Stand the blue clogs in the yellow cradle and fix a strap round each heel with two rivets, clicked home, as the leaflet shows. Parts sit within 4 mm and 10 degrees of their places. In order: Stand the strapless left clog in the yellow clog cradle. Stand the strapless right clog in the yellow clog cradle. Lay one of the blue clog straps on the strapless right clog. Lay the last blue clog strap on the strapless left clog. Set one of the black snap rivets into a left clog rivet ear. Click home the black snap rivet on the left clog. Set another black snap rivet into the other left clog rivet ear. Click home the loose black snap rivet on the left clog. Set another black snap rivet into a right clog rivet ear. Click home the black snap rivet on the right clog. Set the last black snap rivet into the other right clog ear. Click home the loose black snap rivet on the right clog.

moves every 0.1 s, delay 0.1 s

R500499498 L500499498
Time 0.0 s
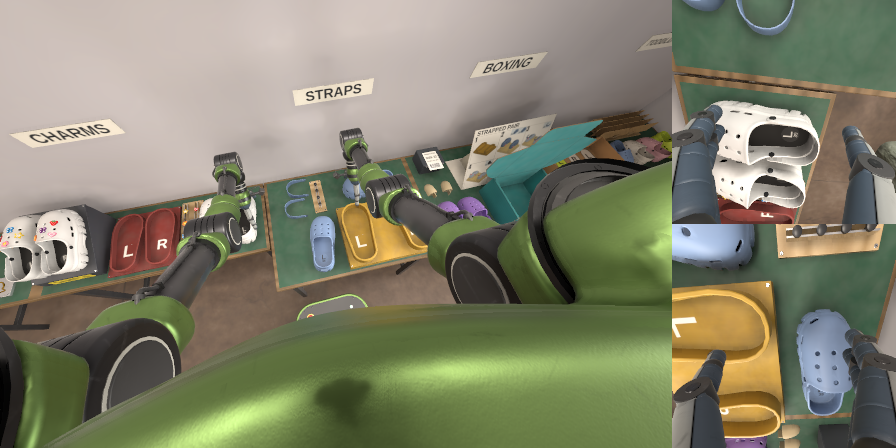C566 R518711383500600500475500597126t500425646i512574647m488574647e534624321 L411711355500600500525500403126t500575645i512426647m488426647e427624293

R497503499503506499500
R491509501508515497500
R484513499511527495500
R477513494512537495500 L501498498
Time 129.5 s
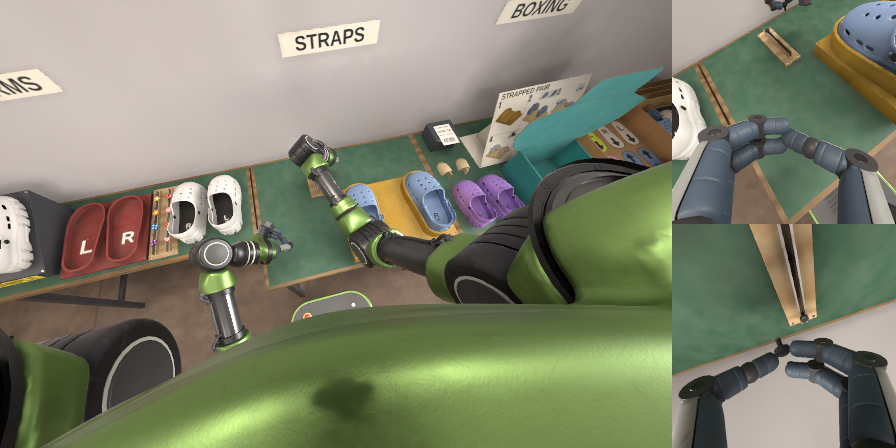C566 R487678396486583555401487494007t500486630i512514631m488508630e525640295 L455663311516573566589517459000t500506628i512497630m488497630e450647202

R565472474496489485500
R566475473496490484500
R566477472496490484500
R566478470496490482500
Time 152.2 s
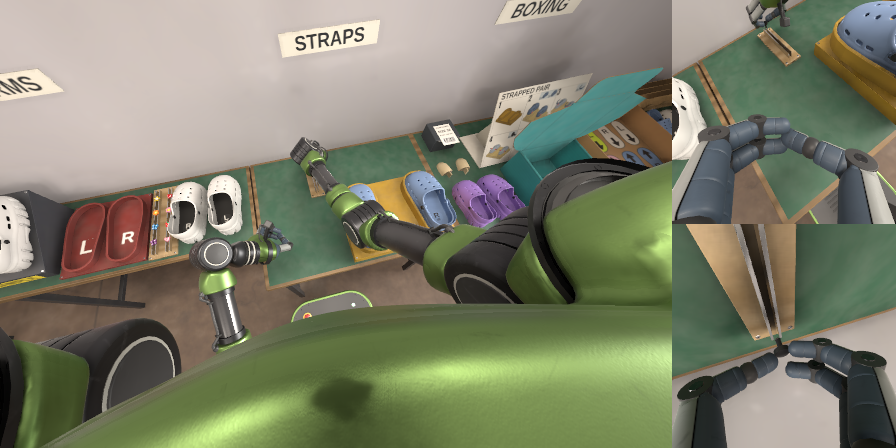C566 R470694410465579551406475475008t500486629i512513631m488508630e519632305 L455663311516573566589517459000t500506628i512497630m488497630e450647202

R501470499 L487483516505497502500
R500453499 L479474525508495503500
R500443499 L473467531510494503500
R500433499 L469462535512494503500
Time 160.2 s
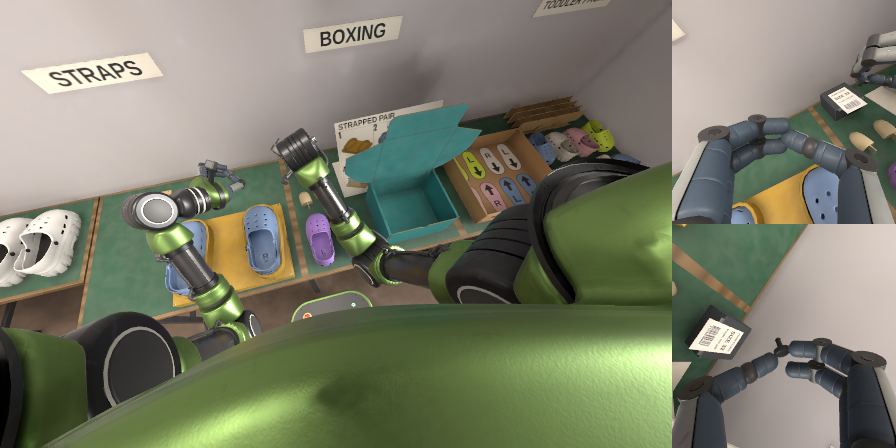C566 R459642368444552564439421510008t500486629i512513631m488508630e527645283 L423625343493544590591540488000t500506628i512497630m488497630e439651238

R505535436472507529500
R507536436467507528500
R507535437463507527500
R506536439458507525500
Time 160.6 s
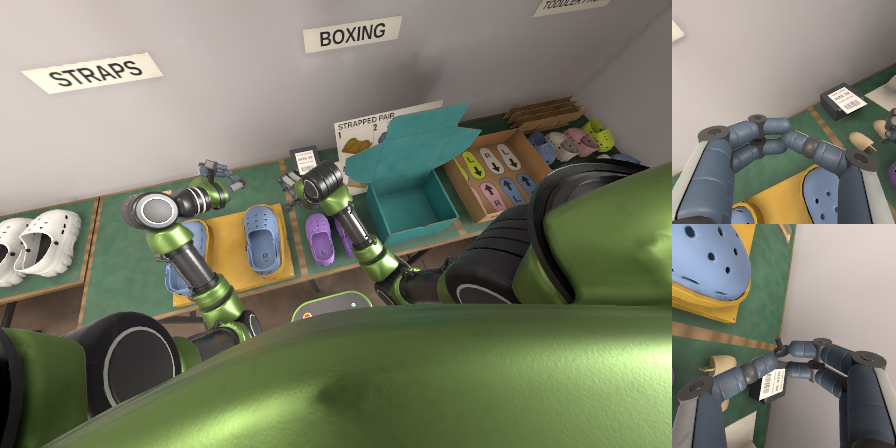C566 R460655345431551552472415545008t500486629i512513631m488508630e542651267 L423625344493544590591540488000t500506628i512497630m488497630e439651238

R504536442454507523500
R501537446452506520500
R498537451453504517500
R493536461460502513500
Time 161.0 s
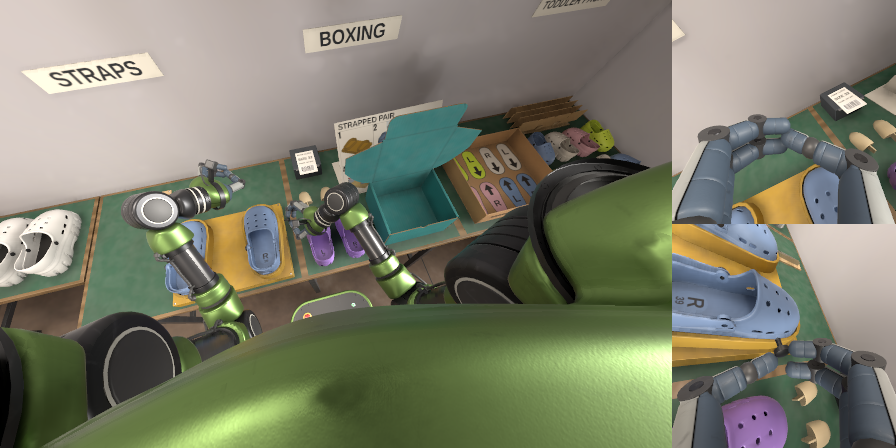C566 R461668324421553529497449586008t500486629i512513631m488508630e552652255 L423625344493544590591540488000t500506628i512497630m488497630e439651238

R488533472469501509500
R484528482481500505500
R484522489491499502500
R489513495
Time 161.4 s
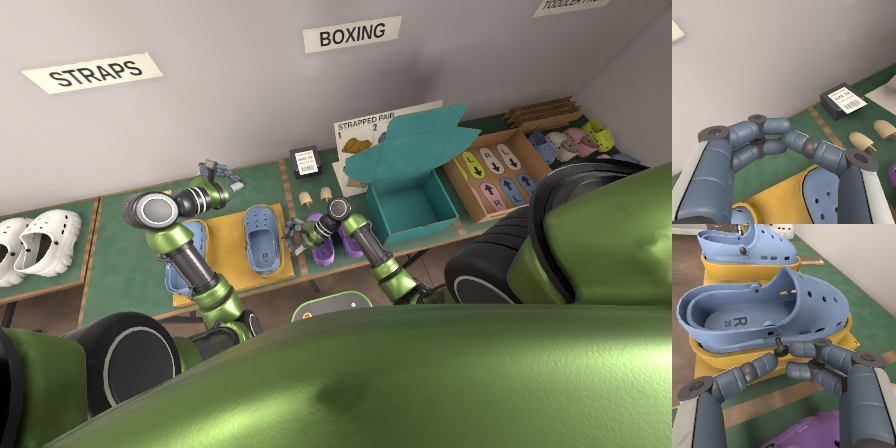C566 R456680314416552512502482598008t500486629i512513631m488508630e553651253 L423625344493544590591540488000t500506628i512497630m488497630e439651238

R495506498
hold
hold
hold
hold
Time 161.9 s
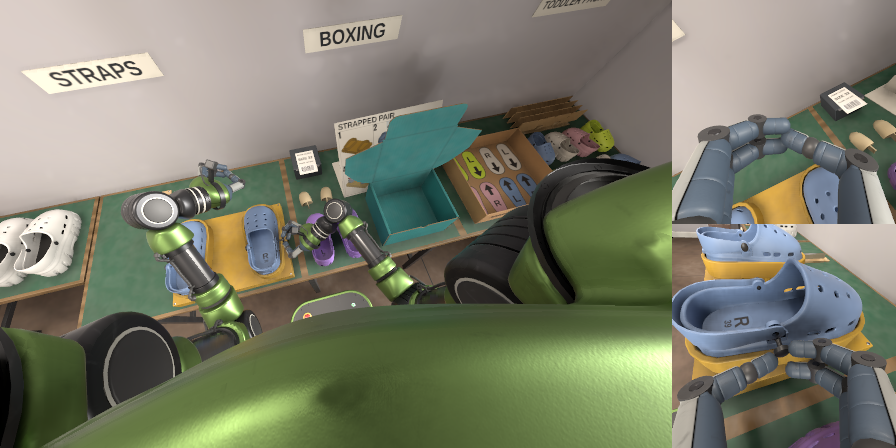C566 R454683313415552510502483599008t500486629i512513631m488508630e552652255 L423625344493544590591540488000t500506628i512497630m488497630e439651238

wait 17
R499499498
R498500498499500501500
R497500498
R497500498
R496499498
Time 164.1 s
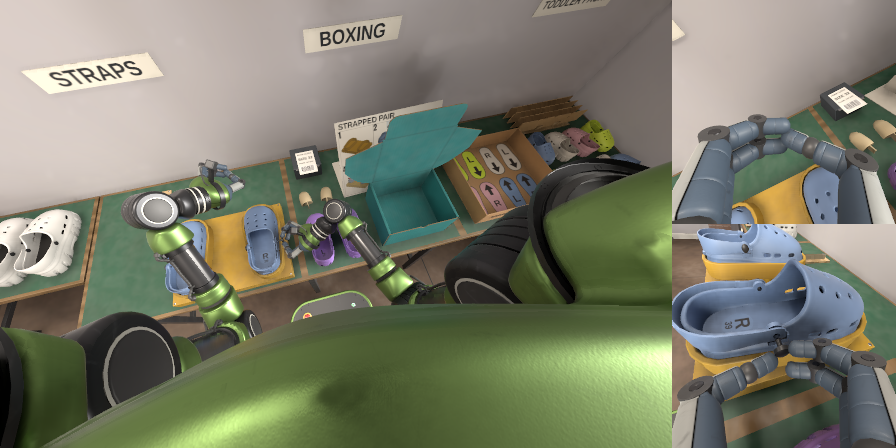C566 R453683313415552510502484599008t500486629i512513631m488508630e552652255 L423625344493544590591540488000t500506628i512497630m488497630e439651238

R497499498
R497499499
R497500498
R497500498
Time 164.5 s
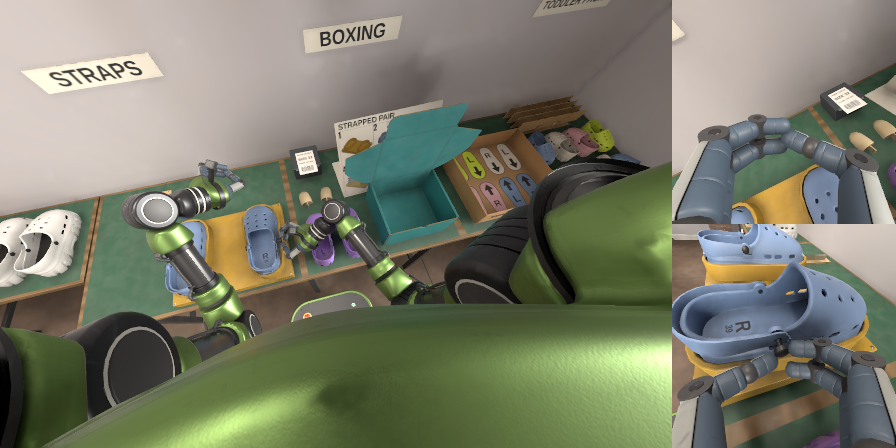C566 R452683312415552510502484599008t500486629i512513631m488508630e552652255 L423625344493544590591540488000t500506628i512497630m488497630e439651238

R497500498
R497499498
R497499498
R497499498
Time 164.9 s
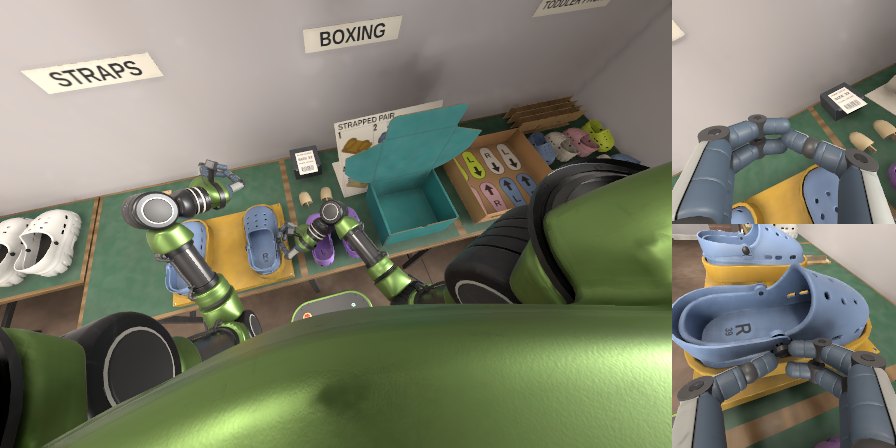C566 R450683312415552510502484599008t500486629i512513631m488508630e552652256 L423625344493544590591540488000t500506628i512497630m488497630e439651238

R497500499
R498500499
hold
hold
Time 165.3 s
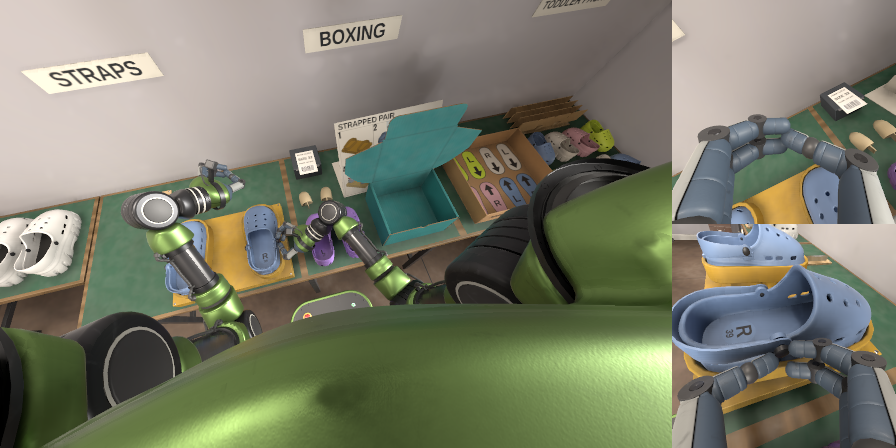C566 R449683312415552510502484599007t500486629i512513631m488508630e551652256 L423625344493544590591540488000t500506628i512497630m488497630e439651238

hold
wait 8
Ri500499500
hold
Ri500500499
